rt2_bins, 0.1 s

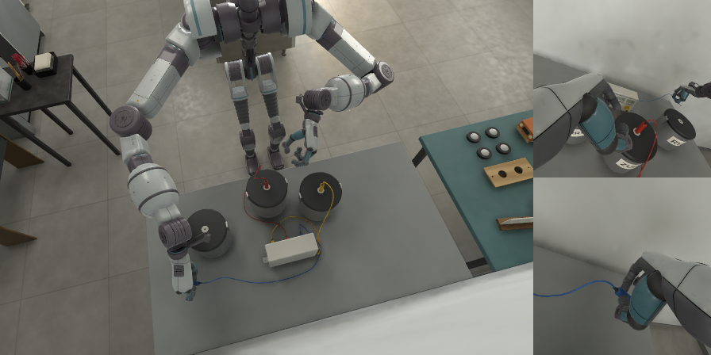R 976 -444 164, 10 -1 -99, 95 -29 10, 1, tips 24 43 133, 28 73 135, 9 56 78. L 618 17 274, 20 -79 -59, -96 -26 2, 18, tips 24 -31 133, 26 -85 135, 9 -54 93. Base. Camera 1167 -157 1305, -43 6 -90, 24 97 -5

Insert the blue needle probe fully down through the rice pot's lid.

0 124 137 136 140 121 124 254 128 129 128 128 127 127 128 128 128 126 132 133 128 128 128 216 128 128 128 128 128 128 128 128 128 128 128 128
